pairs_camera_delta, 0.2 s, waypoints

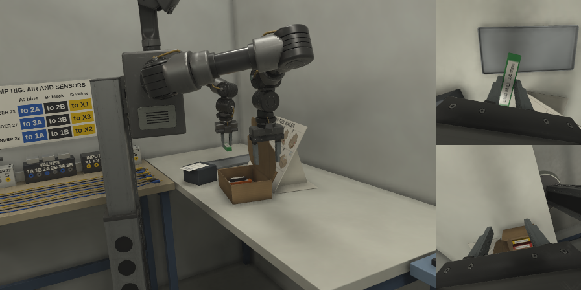R 171 51 1354, 6 96 27, -97 11 -19, 66. L 46 -5 1998, 5 91 41, 98 -12 15, 26. Base. Camera 540, -7 -98 -21

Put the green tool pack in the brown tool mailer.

R: position x=+1 y=+0 z=+0 rotation rx=-0.2 ry=-0.4 rz=-0.2 | L: position x=-9 y=+21 z=-47 rotation rx=+0.3 ry=+7.6 rz=+2.5 grip=-26 | base forward=+0 left=+0 turn_left=+0.0
